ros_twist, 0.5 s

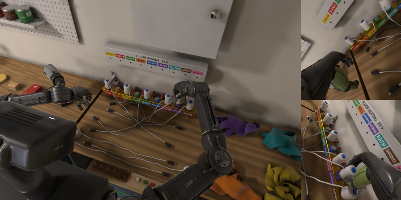R 672 -212 150, 22 0 -97, 69 70 16, 28, tips 15 25 124, 24 68 125, 6 67 125, -10 43 56, -22 41 51. L 487 241 129, 11 15 -98, -99 0 -12, 51, tips 15 -14 124, 24 -80 126, 6 -79 125, -10 -40 66, -22 -39 59. Base. Camera -59 -299 875, 66 22 -72, 33 -94 1

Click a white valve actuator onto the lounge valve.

right_twist: {linear: {x: 0.006, y: 0.002, z: -0.001}, angular: {x: 0.00, y: 0.00, z: 0.00}}
right_gripper: {position: 0.013}
right_thumb: {thumb_x: 0.000, thumb_y: 0.000, thumb_z: 0.000}
right_index: {index_x: 0.000, index_y: 0.000, index_z: 0.000}
right_middle: {middle_x: 0.000, middle_y: 0.000, middle_z: 0.000}
right_ring: {ring_x: 0.000, ring_y: 0.000, ring_z: 0.000}
right_little: {little_x: 0.000, little_y: 0.000, little_z: 0.000}
left_twist: {linear: {x: -0.134, y: 0.007, z: -0.052}, angular: {x: 0.04, y: -0.03, z: 0.87}}
left_gripper: {position: 0.051}
left_thumb: {thumb_x: 0.000, thumb_y: 0.000, thumb_z: 0.000}
left_index: {index_x: 0.000, index_y: 0.000, index_z: 0.000}
left_middle: {middle_x: 0.000, middle_y: 0.000, middle_z: 0.000}
left_ring: {ring_x: 0.000, ring_y: 0.000, ring_z: 0.000}
left_little: {little_x: 0.000, little_y: 0.000, little_z: 0.000}
cmd_vel: {linear: {x: 0.000, y: 0.000}, angular: {z: 0.000}}
